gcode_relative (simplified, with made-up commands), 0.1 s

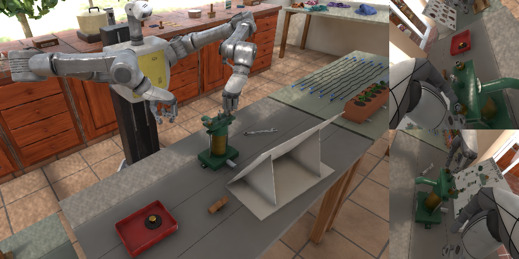R 596 -225 265, 0 0 -100, 51 86 0, 11, tips 15 31 134, 16 70 135, 7 47 80, -11 43 71. L 660 39 224, -1 1 -100, -36 93 2, 11, tips 16 -32 134, 16 -72 135, 7 -47 74, -11 -46 66. Base. Camera 1269 -652 765, -63 53 -57, 65 76 -3

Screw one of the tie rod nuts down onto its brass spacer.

T1 G91 G1 X0.0 Y0.0 Z0.0 A0.0 B0.0 C0.0 S11.3
T2 G91 G1 X0.2 Y-0.4 Z0.1 A-0.1 B0.0 C8.9 S10.9
T2 M100 (middle) 0.3 0.6 1.0
